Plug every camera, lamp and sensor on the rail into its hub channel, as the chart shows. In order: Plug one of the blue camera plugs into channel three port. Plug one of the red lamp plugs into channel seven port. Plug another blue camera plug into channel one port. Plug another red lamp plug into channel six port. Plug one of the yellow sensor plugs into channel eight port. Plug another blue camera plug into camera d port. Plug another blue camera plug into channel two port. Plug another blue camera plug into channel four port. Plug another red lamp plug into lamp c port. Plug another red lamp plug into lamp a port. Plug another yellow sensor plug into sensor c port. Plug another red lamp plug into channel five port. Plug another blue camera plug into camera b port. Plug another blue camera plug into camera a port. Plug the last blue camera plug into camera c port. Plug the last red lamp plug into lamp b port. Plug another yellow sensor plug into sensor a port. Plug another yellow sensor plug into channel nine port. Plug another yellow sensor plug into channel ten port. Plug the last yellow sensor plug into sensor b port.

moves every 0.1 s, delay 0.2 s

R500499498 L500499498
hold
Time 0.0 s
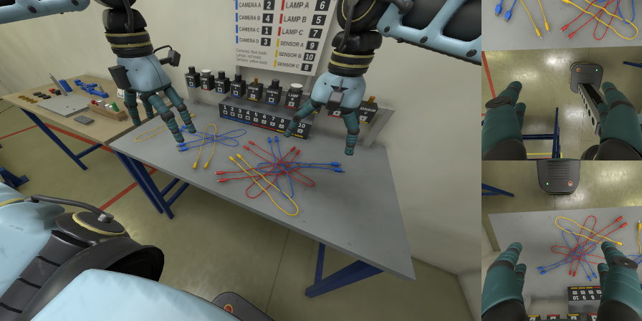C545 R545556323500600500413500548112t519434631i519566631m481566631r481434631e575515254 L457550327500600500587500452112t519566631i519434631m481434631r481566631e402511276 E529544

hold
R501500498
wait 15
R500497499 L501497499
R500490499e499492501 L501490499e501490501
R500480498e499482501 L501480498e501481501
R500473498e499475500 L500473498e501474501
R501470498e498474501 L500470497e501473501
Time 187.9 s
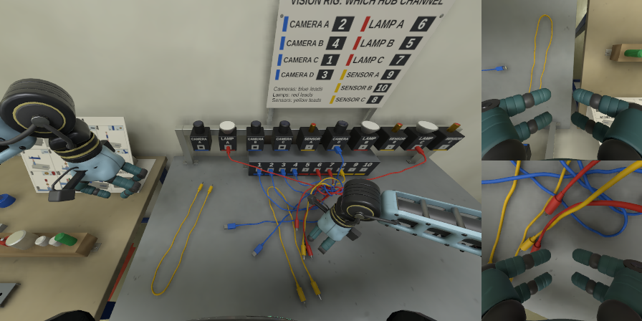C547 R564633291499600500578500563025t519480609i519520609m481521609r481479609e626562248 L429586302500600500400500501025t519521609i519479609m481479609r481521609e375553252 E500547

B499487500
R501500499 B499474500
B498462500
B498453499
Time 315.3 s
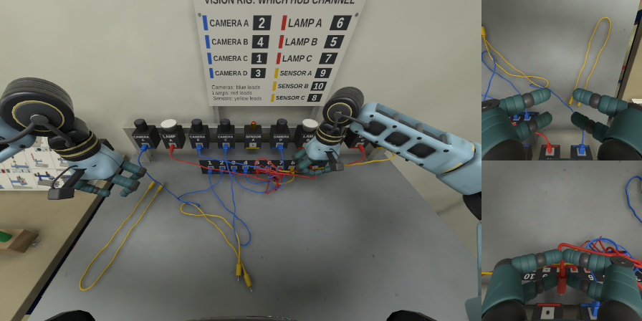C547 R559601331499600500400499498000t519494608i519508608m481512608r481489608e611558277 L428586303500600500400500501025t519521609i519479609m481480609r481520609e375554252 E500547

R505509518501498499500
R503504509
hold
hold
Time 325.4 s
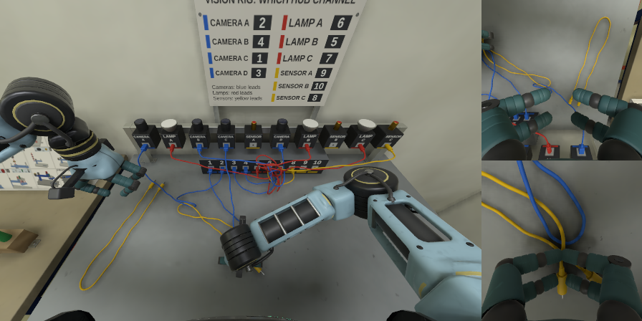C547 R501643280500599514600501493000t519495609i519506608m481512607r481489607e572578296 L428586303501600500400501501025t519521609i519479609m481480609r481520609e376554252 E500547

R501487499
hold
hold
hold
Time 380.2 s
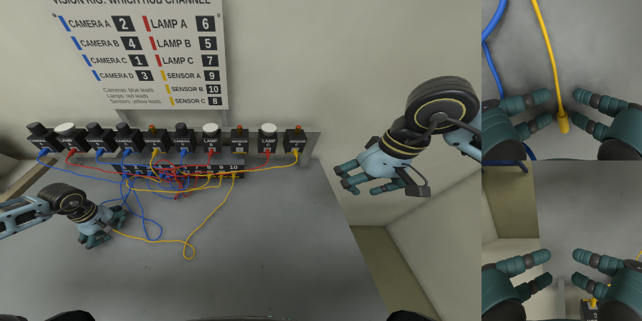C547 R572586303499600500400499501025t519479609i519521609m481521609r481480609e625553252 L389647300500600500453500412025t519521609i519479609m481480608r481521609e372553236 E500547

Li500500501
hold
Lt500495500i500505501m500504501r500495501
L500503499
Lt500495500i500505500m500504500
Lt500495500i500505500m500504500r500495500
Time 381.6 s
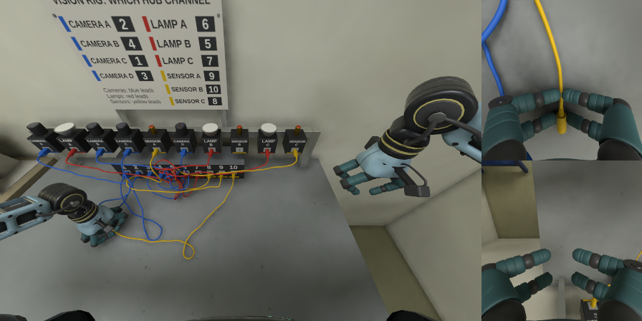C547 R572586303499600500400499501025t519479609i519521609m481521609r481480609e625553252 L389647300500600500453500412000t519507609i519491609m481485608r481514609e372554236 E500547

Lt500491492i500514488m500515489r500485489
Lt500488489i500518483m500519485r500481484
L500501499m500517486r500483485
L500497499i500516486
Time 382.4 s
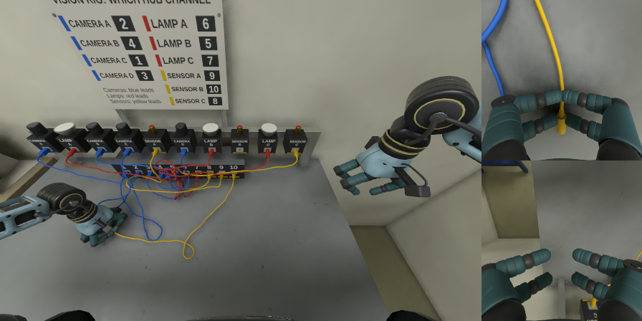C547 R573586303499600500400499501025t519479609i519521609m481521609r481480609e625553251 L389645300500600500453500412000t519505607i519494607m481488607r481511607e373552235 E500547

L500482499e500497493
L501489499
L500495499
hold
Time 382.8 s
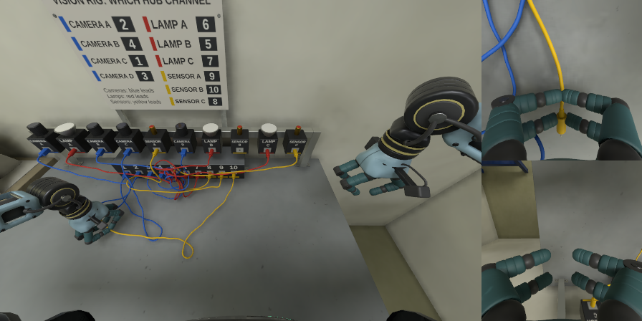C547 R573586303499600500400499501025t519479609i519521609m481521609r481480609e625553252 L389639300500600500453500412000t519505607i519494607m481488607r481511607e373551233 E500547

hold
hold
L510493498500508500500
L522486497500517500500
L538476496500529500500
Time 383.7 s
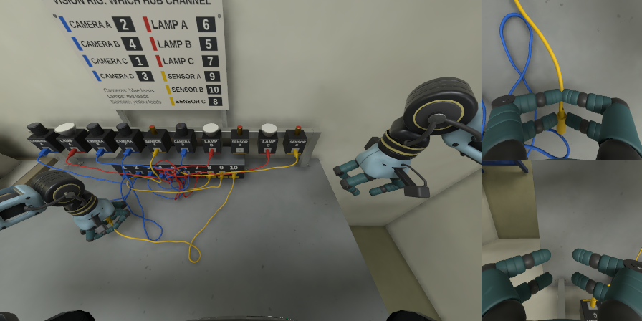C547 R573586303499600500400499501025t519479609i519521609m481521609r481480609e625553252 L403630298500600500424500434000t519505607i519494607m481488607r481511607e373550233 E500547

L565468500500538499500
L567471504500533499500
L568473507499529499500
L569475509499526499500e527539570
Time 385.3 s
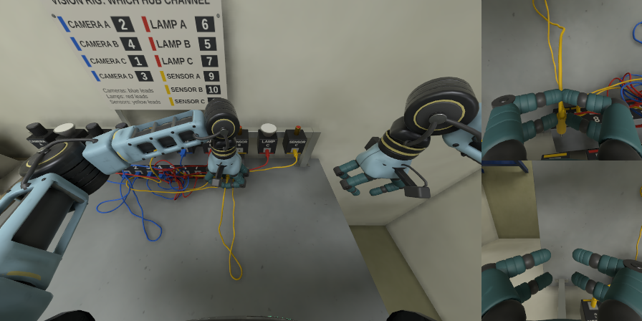C547 R572586303499600500400499501025t519479609i519521609m481521609r481480609e625553251 L495602322498600498401499514000t519505607i519494607m481488607r481511608e426560299 E500547

L502510523501492498500
L500505512
L500502505501498499500
hold
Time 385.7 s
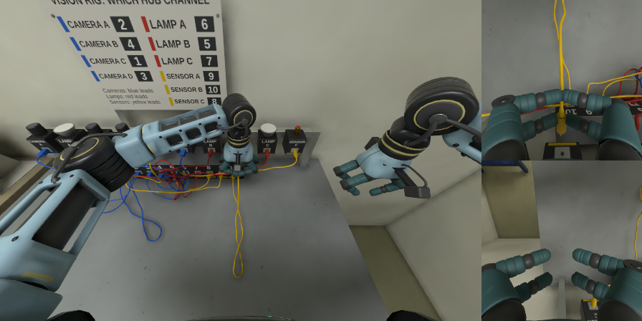C547 R572586302499600500400499501025t519479609i519521609m481521609r481480609e625553251 L499606333500600499400500502000t519505607i519494607m481488607r481511608e431561300 E500547

L499500500
hold
L498500500501500500500
L499500499
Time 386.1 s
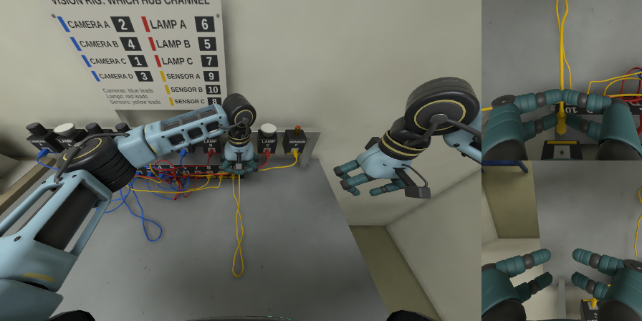C547 R572586302499600500400499501025t519479609i519521609m481521609r481480609e625553251 L499606334500600499400500501000t519505607i519494607m481488607r481511608e431561300 E500547

hold
L499499500
L499497506
L498494512
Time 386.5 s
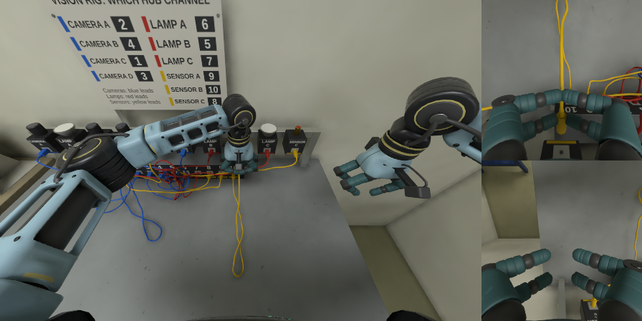C547 R572586302499600500400499501025t519479609i519521609m481521609r481480609e625553251 L499606334500600500400500501000t519505607i519494607m481488607r481511608e431561300 E500547

L498495513
L498497512
L499499509
L499499508
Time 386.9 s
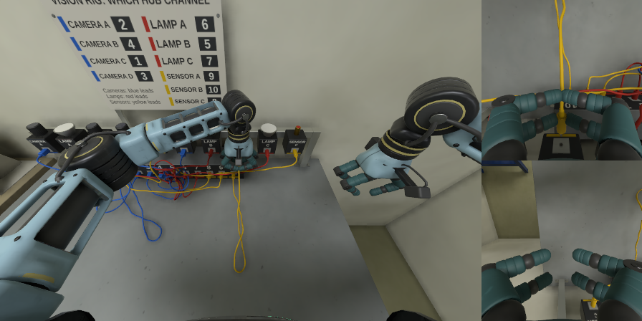C547 R572586302499600500400499501025t519479609i519521609m481521609r481480609e625553251 L499605338500600500400500501000t519505607i519494607m481488607r481511608e433560300 E500547

L499499507
L499499507
hold
L499500502
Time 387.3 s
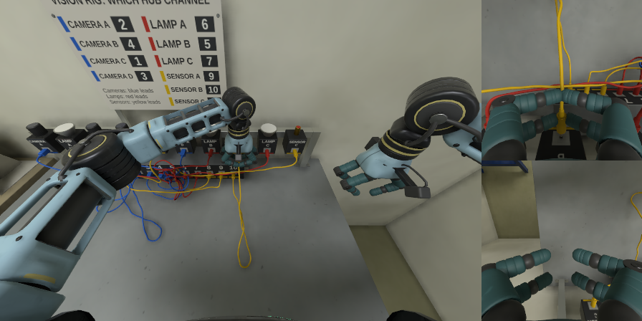C547 R572586302499600500400499501025t519479609i519521609m481521609r481480609e625553251 L499605341500600500400500501000t519505607i519494607m481488607r481511608e435559301 E500547

hold
hold
hold
L499500503
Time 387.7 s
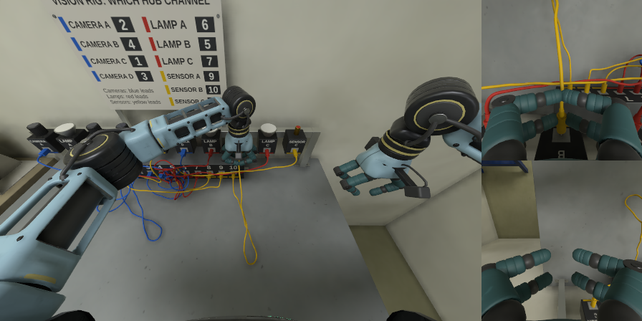C547 R572586303499600500400499501025t519479609i519521609m481521609r481480609e625553251 L499605342500600500400500501000t519505607i519494607m481488607r481511608e435559301 E500547

L499500506
L499500510
L498500511
L498500510
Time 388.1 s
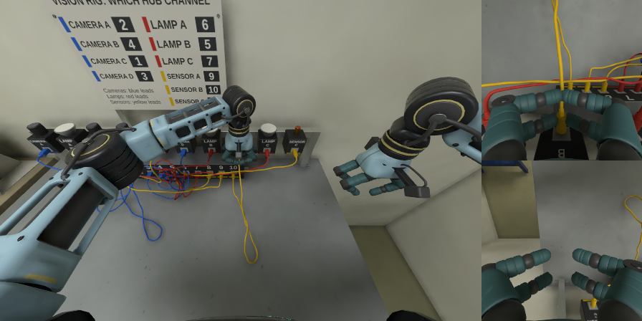C547 R572586303499600500400499501025t519479609i519521609m481521609r481480609e625553252 L499605344500600500400500501000t519505607i519494607m481489607r481511608e436559301 E500547

hold
hold
hold
hold
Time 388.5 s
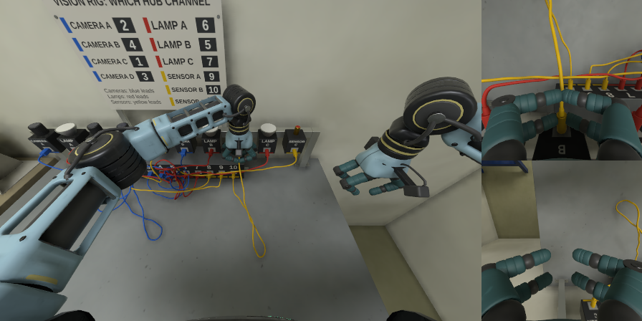C547 R572586303499600500400499501025t519479609i519521609m481521609r481480609e625553253 L499605346500600501400500501000t519505607i519494607m481489607r481511608e437559302 E500547

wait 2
L498500502t500491493i500514488m500515488r500484487
L498498498t500499497i500505494m500508494r500491493
L497489492t500510501i500492500m500497500r500503499
L494479482499501500500t500512501i500486502m500491502r500509501
L486471464499503500500t500514502i500484503m500491502r500509501
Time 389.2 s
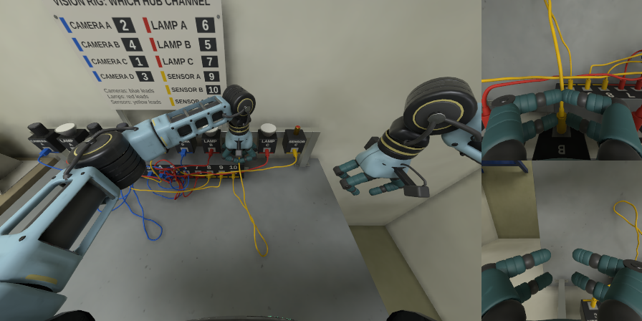C547 R572586303499600500400499501025t519479609i519521609m481521609r481480609e625553252 L499605345500600501400500501000t519506607i519494607m481488607r481512608e436559301 E500547

L477470447500505500500i500490503e460488494
L467474438500506500500t500504501i500496501m500497501r500503501e449483488
L459480439499506500500e446478483
L448486449e444485477
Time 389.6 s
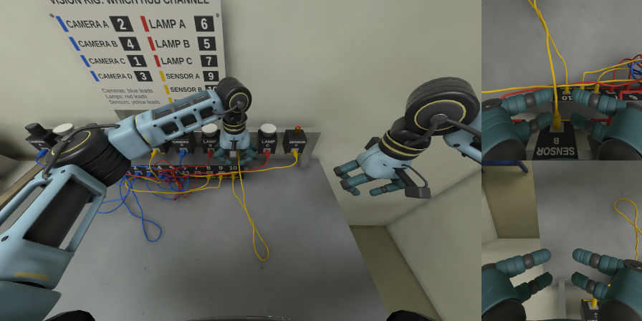C547 R572586302499600500400499501025t519479609i519521609m481521609r481480609e625553251 L494596332500600502400500505025t519521609i519479609m481480609r481520609e423554299 E500547

L438491461e442494470
L430494470497499501500e440499462
L426496476497498501500
L425496479498497501500
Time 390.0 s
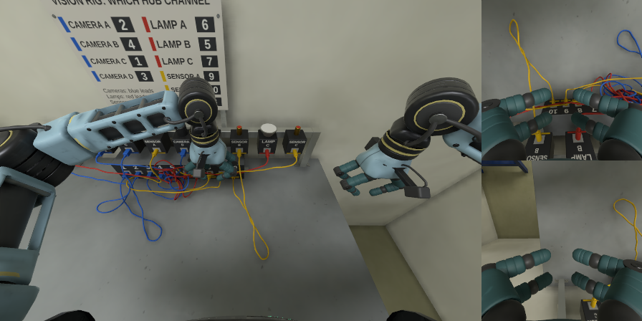C547 R572586303499600500400499501025t519479609i519521609m481521609r481480609e625553251 L476591315501600502400501509025t519521609i519479609m481479609r481521609e401551288 E500547

L425497480499497501500
L425497480499496501500
L426497481499496501500
L430497482
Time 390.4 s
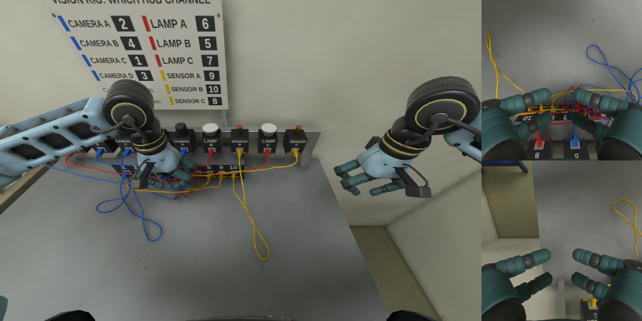C547 R573586303499600500400499501025t519479609i519521609m481521609r481480609e625553251 L450589308501600501400501506025t519521609i519479609m481479609r481521609e382552268 E500547

L437498483499497501500
L452498487
L468499491499498502500
L483499495
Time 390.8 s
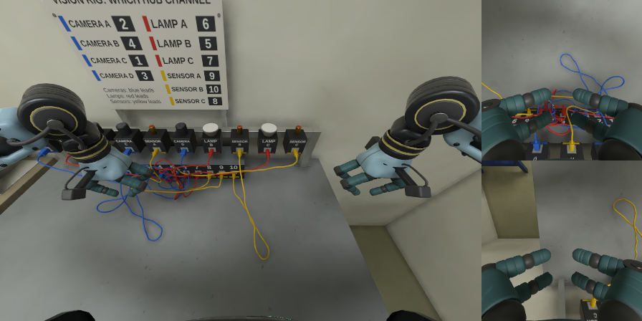C547 R573586303499600500400499501025t519479609i519521609m481521609r481480609e625553251 L426589303502600501400502502025t519521609i519479609m481479609r481521609e374552247 E500547

L492499497
hold
hold
hold
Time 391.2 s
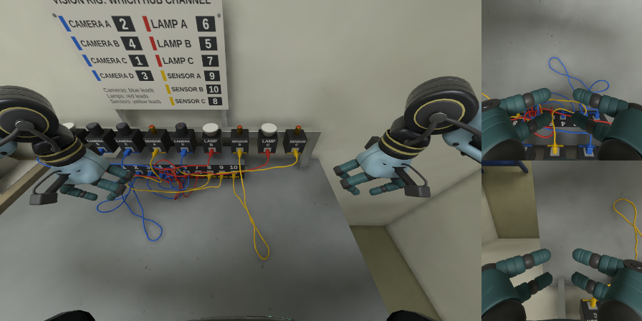C547 R573586303499600500400499501025t519479609i519521609m481521609r481480609e625553251 L420588301500600500400500501025t519521609i519479609m481479609r481521609e373552243 E500547

L488501498500496500500
L474502497500492500500
L455503496500486500500
L442504495500482500500
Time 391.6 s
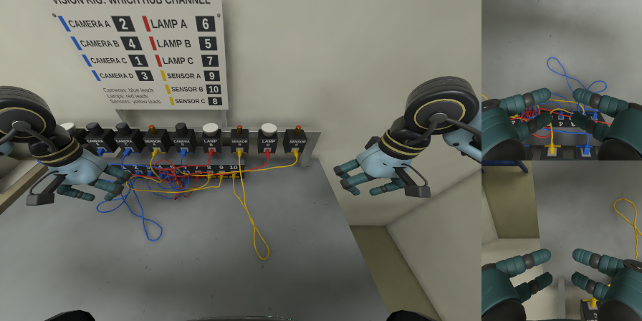C547 R572586303499600500400499501025t519479609i519521609m481521609r481480609e625553251 L416589301500600500400500497025t519521609i519479609m481479609r481521609e373552240 E500547

L437505494500481500500
L441504494500482501500
L455503495500486501500
L471502497500491501500
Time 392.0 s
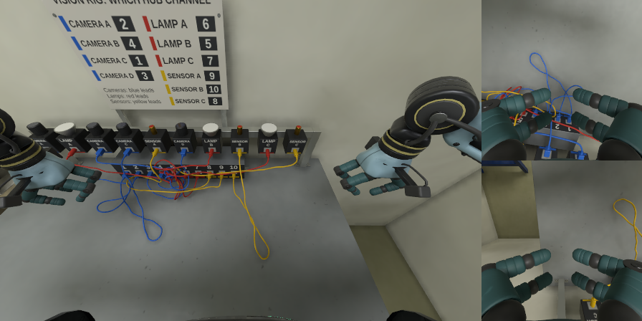C547 R573586303499600500400499501025t519479609i519521609m481521609r481480609e625553252 L395590300501600500403501475025t519521609i519479609m481479609r481521609e373552229 E500547

L485501498500495501500
L494500499
L498499499
hold
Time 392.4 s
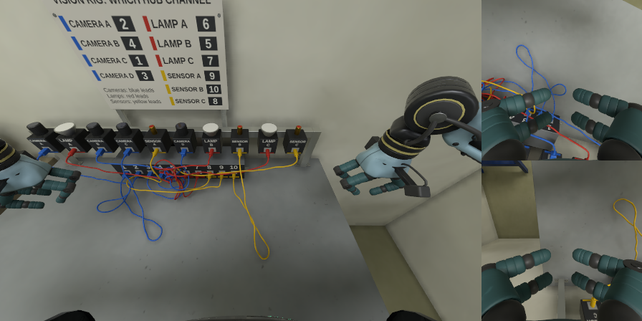C547 R573586303499600500400499501025t519479609i519521609m481521609r481480609e625553252 L387591299501600500406501467025t519521609i519479609m481479609r481521609e373552226 E500547

hold
hold
hold
hold
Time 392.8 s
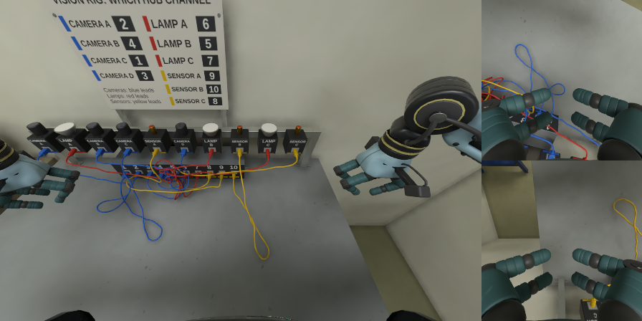C547 R573586303499600500400499501025t519479609i519521609m481521609r481480609e625553252 L387591299500600500406500467025t519521609i519479609m481479609r481521609e373552226 E500547

hold
hold
hold
hold
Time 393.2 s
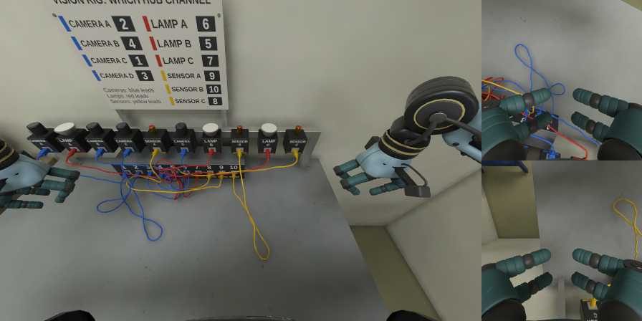C547 R573586303499600500400499501025t519479609i519521609m481521609r481480609e625553252 L387591299500600500406500467025t519521609i519479609m481479609r481521609e373552226 E500547

done
